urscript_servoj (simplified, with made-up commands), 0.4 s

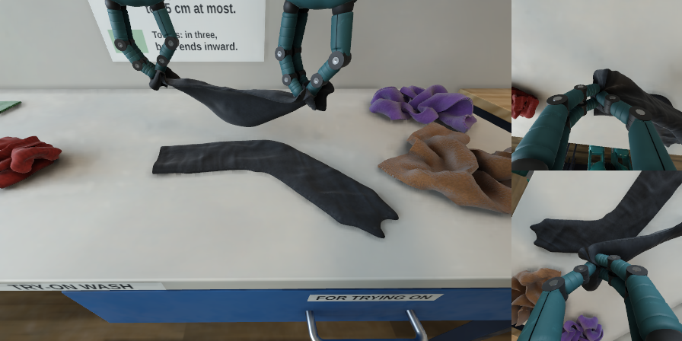R joints 90 39 -71 85 89 -91 18, 496 -73 953, -1 0 -100, 70 72 -1, 0, tips 0 -9 146, 12 5 147, -12 6 147. L joints 92 41 -75 58 -88 88 -48, 594 182 953, -1 1 -100, 11 -99 -1, 0, tips 0 8 145, 12 -4 146, -12 -4 146. Torso joints 483. Base. Head 0 40. Camera 193 1 1048, 77 0 -64, 0 -100 0
right: servoj([1.5653, 0.6857, -1.2355, 1.4774, 1.5569, -1.5802, 0.3080])
right: rq_move(255)
right: set_thumb([0.000, -0.009, 0.146])
right: set_index([0.012, 0.005, 0.147])
right: set_middle([-0.012, 0.006, 0.147])
left: servoj([1.5995, 0.7107, -1.3114, 1.0136, -1.5319, 1.5433, -0.8360])
left: rq_move(255)
left: set_thumb([0.000, 0.008, 0.145])
left: set_index([0.012, -0.004, 0.146])
left: set_middle([-0.012, -0.004, 0.146])
set_torso([0.483])
set_base([0.000, 0.000, 0.0000])
set_head([-0.0012, 0.6995])

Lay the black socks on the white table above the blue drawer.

right: servoj([1.5346, 0.7641, -1.2238, 1.5286, 1.5565, -1.5791, 0.2843])
right: rq_move(254)
right: set_thumb([0.000, 0.017, 0.131])
right: set_index([0.012, -0.014, 0.136])
right: set_middle([-0.012, -0.014, 0.136])
left: servoj([1.6149, 0.6517, -1.3145, 0.9919, -1.5352, 1.5434, -0.7888])
left: rq_move(254)
left: set_thumb([0.000, -0.016, 0.131])
left: set_index([0.012, 0.015, 0.136])
left: set_middle([-0.012, 0.015, 0.136])
